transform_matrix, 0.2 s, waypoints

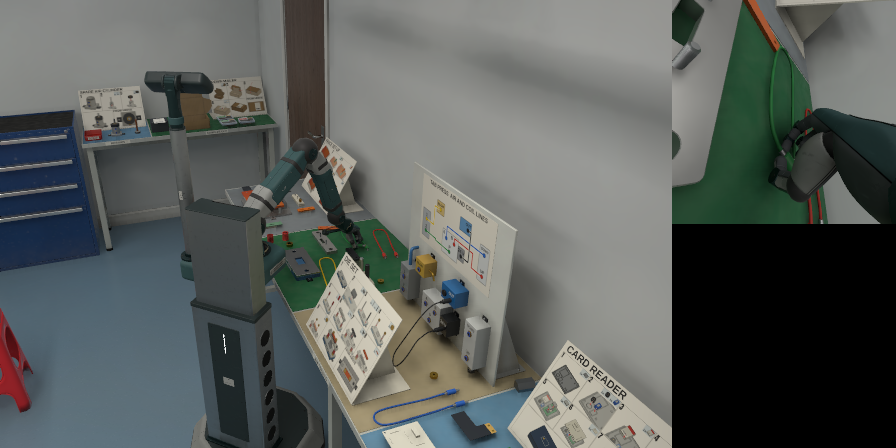R 574 -216 849, 4 -39 -92, 100 9 1, 2, tips 18 34 106, 20 56 107, 7 45 63. Base. Camera -1511 -1055 2063, 82 37 -44, 41 -91 0
matrix: -0.082 0.996 0.040 0.574 0.917 0.091 -0.389 -0.216 -0.391 0.005 -0.920 0.849; gripper: 0.002; thumb: 0.018 0.034 0.106; index: 0.020 0.056 0.107; middle: 0.007 0.045 0.063
base: 0.000 0.000 0.000

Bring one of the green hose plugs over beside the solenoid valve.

matrix: -0.170 0.981 0.095 0.576 0.852 0.195 -0.486 -0.220 -0.495 -0.002 -0.869 0.847; gripper: 0.000; thumb: 0.018 0.039 0.103; index: 0.021 0.049 0.104; middle: 0.007 0.044 0.064
